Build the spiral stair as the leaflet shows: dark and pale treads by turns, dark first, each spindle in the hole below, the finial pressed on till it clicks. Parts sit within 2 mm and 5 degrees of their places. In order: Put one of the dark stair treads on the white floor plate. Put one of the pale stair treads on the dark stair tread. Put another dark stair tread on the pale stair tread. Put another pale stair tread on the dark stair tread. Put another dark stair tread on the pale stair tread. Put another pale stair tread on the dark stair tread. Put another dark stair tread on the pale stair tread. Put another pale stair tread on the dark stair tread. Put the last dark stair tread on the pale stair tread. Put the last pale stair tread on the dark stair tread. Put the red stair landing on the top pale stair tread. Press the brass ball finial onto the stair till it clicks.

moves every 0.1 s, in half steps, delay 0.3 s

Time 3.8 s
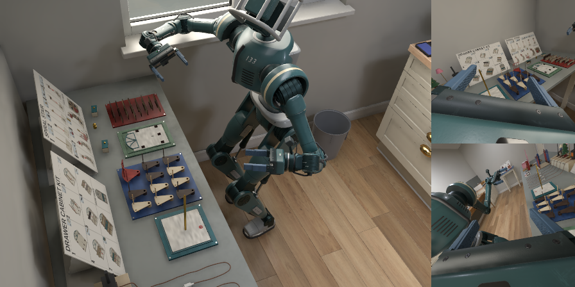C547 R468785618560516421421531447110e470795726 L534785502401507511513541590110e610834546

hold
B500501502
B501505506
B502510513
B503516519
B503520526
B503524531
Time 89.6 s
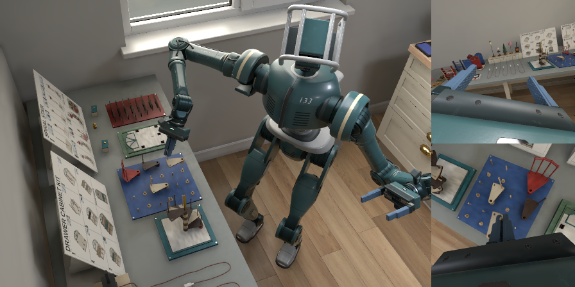C547 R464824542475585454412500547003e471772642 L633785454409507460466541585110e677834529

R505444405500478500500e468500404
R506448404500478500500e474498403
R506446402498478501500
R506446404498480501500
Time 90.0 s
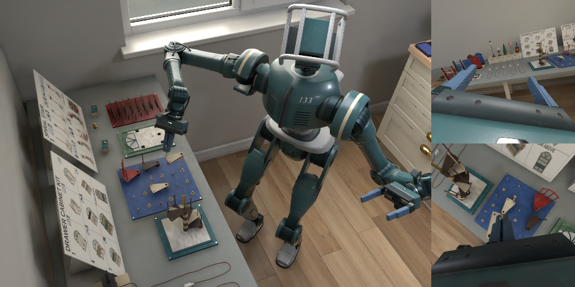C547 R465809527482585451406500533003e464773625 L633785454409507460466541585110e677834530

R506448404498480501500
R506448404498478501500
R506452400498478501500
R508460399500480500500
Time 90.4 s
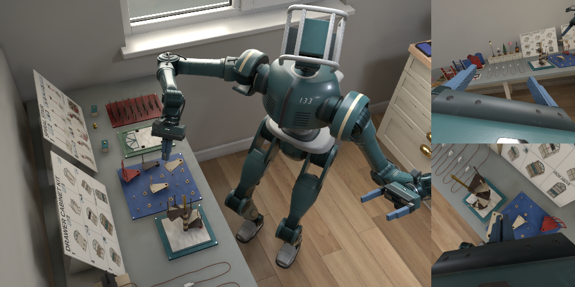C547 R466796504492585448401500516002e461771603 L633785454409507460466541585110e677834529

R507472397498480501500
R505484398498480501500
R504492412498484501500
R503498437499490503500
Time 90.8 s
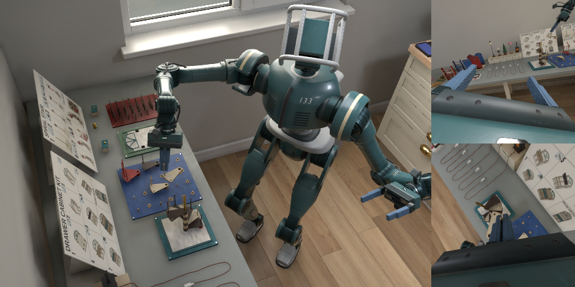C547 R468788485499585448400500502002e465767581 L633785454409507460466541585110e677834529

R500500466
R498502488
hold
hold
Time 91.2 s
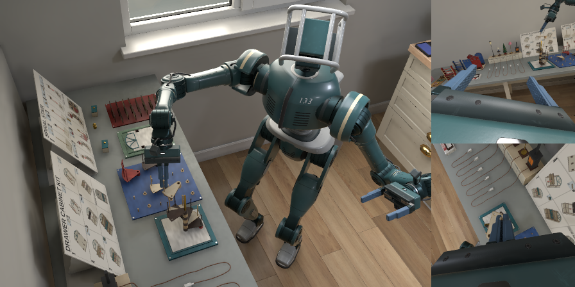C547 R469786468504585448400499491002e471765567 L633785454409507460466541585110e677834529

hold
hold
hold
R498500501
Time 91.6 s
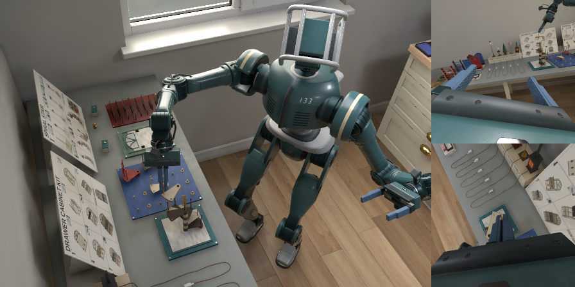C547 R468786468503585447400499491002e471765567 L633785454409507460466541585110e677834529

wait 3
R508500494499500498507
R518502486
R523502484
R523502484500500500507
R516504487
R511508492
